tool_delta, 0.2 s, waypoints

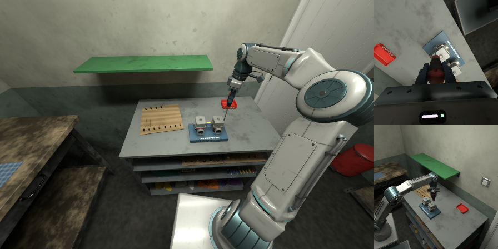R 239 385 561, -4 100 3, -50 0 -87, 31. Camera 672, 0 72 69, 100 0 0

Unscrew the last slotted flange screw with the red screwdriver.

R500495502494499394491
